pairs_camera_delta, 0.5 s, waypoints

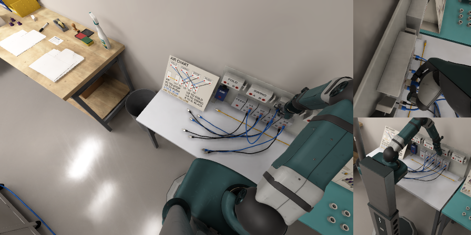R 583 -49 884, -19 -28 94, 55 76 34, 0, tips 12 36 105, 18 58 108, 7 45 62. Base. Camera 1846, 0 -44 -90

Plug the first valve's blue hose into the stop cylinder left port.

position x=+6 y=-8 z=+2 rotation rx=+0.0 ry=+0.3 rz=-0.3 thumb thumb_x=+6 thumb_y=+12 thumb_z=-6 index index_x=+4 index_y=-16 index_z=-10 middle middle_x=+0 middle_y=+0 middle_z=+1 | base forward=+0 left=+0 turn_left=+0.0
